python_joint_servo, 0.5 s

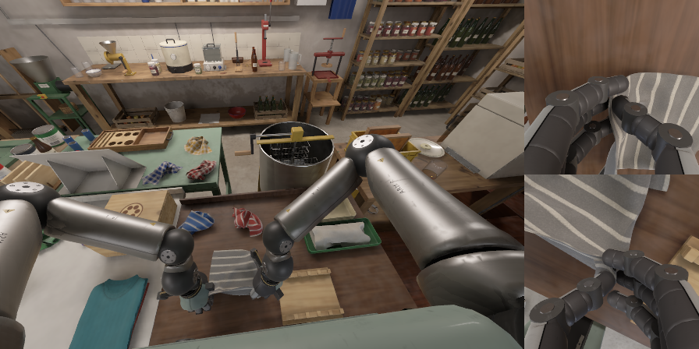R joints 84 13 -126 127 -50 -27 -105, 257 -21 84, -4 18 -98, 50 -85 -17, 0, tips 0 -6 143, 23 1 144, 0 11 148, -23 1 144. L joints 79 36 -122 136 -67 -31 5, 253 168 88, -4 0 -100, 100 0 -4, 0, tips 0 9 146, 23 5 144, 0 -9 148, -23 1 145. Torso joints 851. Base. Camera 134 -8 778, 68 -8 -73, -11 -99 0
right.servo_j([1.474, 0.225, -2.199, 2.224, -0.881, -0.476, -1.841])
right.gripper.move(0.000)
right.move_thumb(0.000, -0.006, 0.143)
right.move_index(0.023, 0.001, 0.144)
right.move_middle(0.000, 0.011, 0.148)
right.move_ring(-0.023, 0.001, 0.144)
left.servo_j([1.386, 0.629, -2.135, 2.368, -1.169, -0.538, 0.089])
left.gripper.move(0.000)
left.move_thumb(0.000, 0.009, 0.146)
left.move_index(0.023, 0.005, 0.144)
left.move_middle(0.000, -0.009, 0.148)
left.move_ring(-0.023, 0.001, 0.145)
torso.move(0.851)
base.move(0.000, 0.000, 0.000)

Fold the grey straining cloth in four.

right.servo_j([1.495, 0.417, -2.178, 2.189, -0.736, -0.316, -2.078])
right.move_thumb(0.000, 0.000, 0.140)
right.move_index(0.023, 0.002, 0.144)
right.move_middle(0.000, 0.002, 0.144)
right.move_ring(-0.023, 0.002, 0.145)
left.servo_j([1.447, 0.659, -2.075, 2.281, -1.176, -0.320, -0.014])
left.move_thumb(0.000, -0.004, 0.140)
left.move_index(0.023, 0.006, 0.144)
left.move_middle(0.000, 0.003, 0.144)
left.move_ring(-0.023, 0.004, 0.144)
